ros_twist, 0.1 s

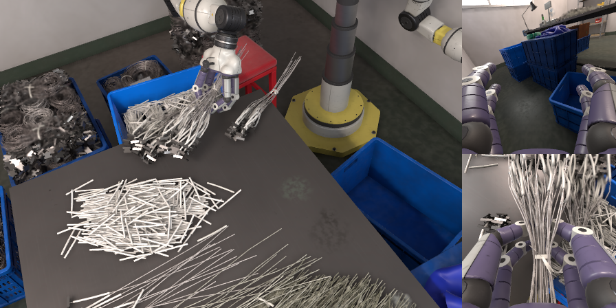R 839 -439 852, 49 -16 -85, -31 -95 0, 0, tips 29 -13 229, 29 8 227, -29 3 229, -29 -16 232. L 465 717 619, 100 3 -7, 1 -97 -23, 202, tips 29 117 235, 29 -117 234, -29 -117 234, -29 117 234. Camera 1919 19 1966, -60 -23 -77, -25 96 -9

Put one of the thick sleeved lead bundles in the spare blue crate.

right_twist: {linear: {x: 0.008, y: -0.007, z: 0.141}, angular: {x: -0.25, y: -0.69, z: -0.04}}
right_gripper: {position: 0.000}
right_thumb: {thumb_x: 0.000, thumb_y: 0.000, thumb_z: 0.000}
right_index: {index_x: 0.000, index_y: -0.012, index_z: -0.005}
right_middle: {middle_x: 0.000, middle_y: 0.000, middle_z: 0.000}
right_ring: {ring_x: 0.000, ring_y: 0.000, ring_z: 0.000}
left_twist: {linear: {x: 0.000, y: 0.000, z: 0.000}, angular: {x: 0.00, y: 0.00, z: 0.00}}
left_gripper: {position: 0.202}
left_thumb: {thumb_x: 0.000, thumb_y: 0.000, thumb_z: 0.000}
left_index: {index_x: 0.000, index_y: 0.000, index_z: 0.000}
left_middle: {middle_x: 0.000, middle_y: 0.000, middle_z: 0.000}
left_ring: {ring_x: 0.000, ring_y: 0.000, ring_z: 0.000}
